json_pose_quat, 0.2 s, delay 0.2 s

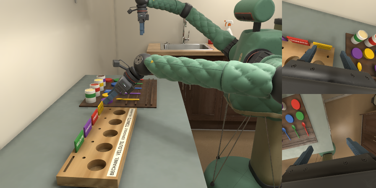R 702 -230 294, 0 0 -100, 0 -100 0, 110. L 800 463 89, 73 -1 -68, -2 -100 0, 78. Base. Camera 595 1368 429, 7 -94 -34, -100 -7 -1
{"right": {"position": [0.702, -0.230, 0.294], "rotation": [0.001, 1.000, 0.000, -0.001], "gripper": 0.110}, "left": {"position": [0.800, 0.463, 0.089], "rotation": [0.004, 0.916, -0.008, 0.401], "gripper": 0.078}, "base": [0.000, 0.000, 0.000]}

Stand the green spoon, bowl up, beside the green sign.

{"right": {"position": [0.703, -0.231, 0.294]}, "left": {"position": [0.790, 0.382, 0.106], "rotation": [0.005, 0.963, -0.005, 0.271], "gripper": 0.038}}
